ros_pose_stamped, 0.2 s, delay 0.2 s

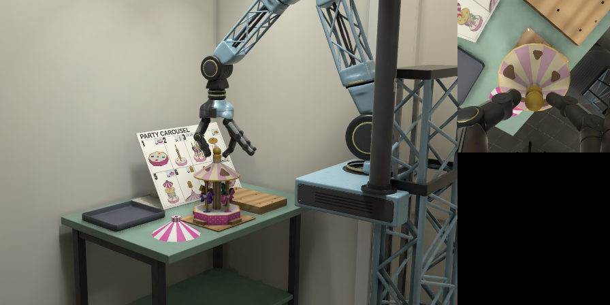R 573 91 240, 0 0 -100, -86 -51 0, 37, tips 0 -31 176, 30 118 162, 0 29 178, -30 118 162. Camera -665 1568 618, 61 -76 -19, -78 -63 1
pose: {position: {x: 0.5728, y: 0.0907, z: 0.2404}, orientation: {x: 0.869, y: -0.494, z: 0.002, w: 0.000}}
gripper: {position: 0.0369}
thumb: {thumb_x: 0.0000, thumb_y: -0.0312, thumb_z: 0.1759}
index: {index_x: 0.0303, index_y: 0.1185, index_z: 0.1624}
middle: {middle_x: 0.0000, middle_y: 0.0291, middle_z: 0.1777}
ring: {ring_x: -0.0303, ring_y: 0.1185, ring_z: 0.1624}

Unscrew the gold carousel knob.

pose: {position: {x: 0.5724, y: 0.0904, z: 0.2405}, orientation: {x: 0.869, y: -0.494, z: 0.003, w: 0.000}}
gripper: {position: 0.0350}
thumb: {thumb_x: 0.0000, thumb_y: -0.0284, thumb_z: 0.1760}
index: {index_x: 0.0303, index_y: 0.1250, index_z: 0.1566}
middle: {middle_x: 0.0000, middle_y: 0.0274, middle_z: 0.1777}
ring: {ring_x: -0.0303, ring_y: 0.1250, ring_z: 0.1566}
